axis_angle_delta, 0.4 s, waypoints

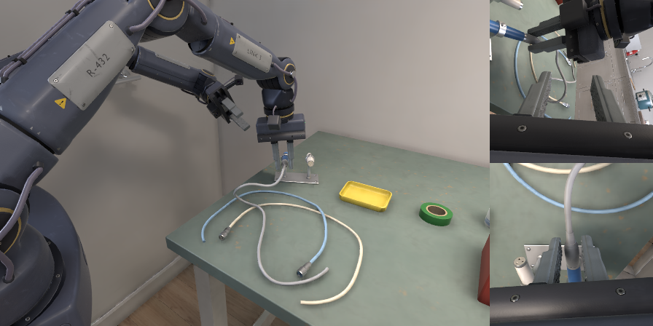R 643 -134 79, 10 -8 -99, -65 75 -12, 21. L 621 0 167, -14 -96 -25, -54 -13 83, 44. Camera 129 -577 430, 58 67 -46, 75 -66 -2

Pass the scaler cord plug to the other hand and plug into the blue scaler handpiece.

right position: -0.1 -0.1 0.3; rotation: -0.33 0.94 -0.10 0.1; gripper: 4.2
left position: 0.0 -0.1 0.0
